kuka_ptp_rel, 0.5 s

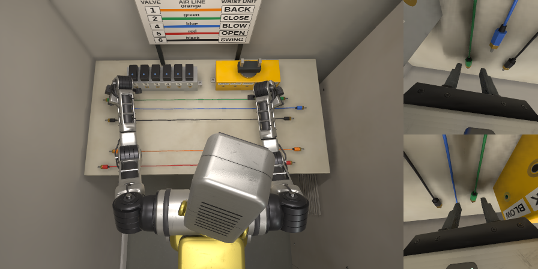R joints 32 5 -8 72 -26 -96 75, 537 -333 867, 15 -55 -82, 96 27 0, 46. L joints 38 14 -1 60 -19 -92 75, 541 438 869, 5 52 -85, -99 10 0, 42. Torso joints 480. Base. Camera 76 23 2001, 25 0 -97, 0 -100 0

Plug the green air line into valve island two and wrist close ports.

R: PTP_REL {A1 0.61, A2 -0.03, A3 0.24, A4 -1.25, A5 0.04, A6 0.44, A7 0.38}
L: PTP_REL {A1 0.85, A2 0.01, A3 0.10, A4 -1.77, A5 -0.19, A6 0.48, A7 0.58}
